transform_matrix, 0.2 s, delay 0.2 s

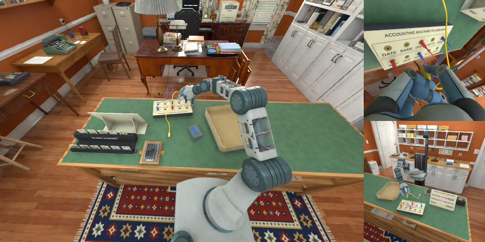R 722 190 171, 42 60 -68, 39 56 73, 0, tips 0 20 131, 13 0 160, 0 -19 96, -13 0 160. Base. Head 1 51. Camera 17 165 752, 63 2 -78, 2 -100 0
matrix: -0.820 0.385 0.424 0.722 0.573 0.560 0.598 0.190 -0.007 0.733 -0.680 0.171; gripper: 0.000; thumb: 0.000 0.020 0.131; index: 0.013 0.000 0.160; middle: 0.000 -0.019 0.096; ring: -0.013 0.000 0.160
base: 0.000 0.000 0.000
head: 0.025 0.886

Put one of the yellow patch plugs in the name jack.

matrix: -0.813 0.384 0.437 0.730 0.582 0.543 0.605 0.192 -0.005 0.747 -0.665 0.113; thumb: 0.000 0.026 0.125; index: -0.005 0.000 0.150; middle: 0.000 -0.024 0.097; ring: 0.005 0.000 0.151
head: 0.022 0.886
